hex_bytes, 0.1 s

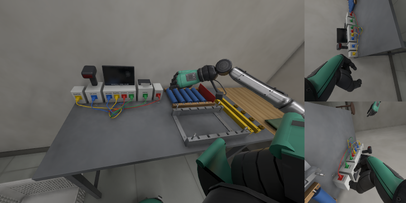R 151 273 462, -18 75 63, -96 0 -27, 19, tips 15 23 124, 15 71 125, 6 43 74, -10 40 66, -22 40 59. L -456 290 147, -50 77 41, -63 0 -77, 19, tips 15 -23 124, 15 -71 126, 6 -44 74, -10 -40 66, -21 -39 59. Base. Head -36 31. Camera 1261, 7 63 77, 99 -10 0

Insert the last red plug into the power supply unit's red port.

done
